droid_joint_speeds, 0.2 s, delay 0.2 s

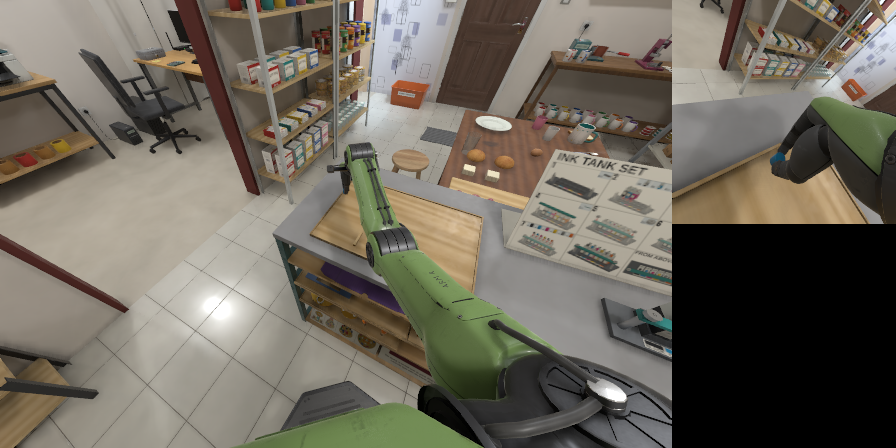R joints 54 3 52 -69 3, 748 -186 57, 0 0 -100, 100 -7 0, 4, tips 15 32 125, 16 58 126, 6 44 67, -10 41 59. Torso joints 691. Base. Camera 127 -17 584, 65 -14 -75, -21 -98 0

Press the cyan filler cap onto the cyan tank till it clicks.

[0.01, 0.06, 0.11, -0.19, 0.09, 1.00, 0.000, 0.000, 0.000, 0.000, 0.000, 0.000, 0.000, 0.000, 0.000, 0.000, 0.000, 0.000, 0.000, 0.000, 0.000, 0.00]
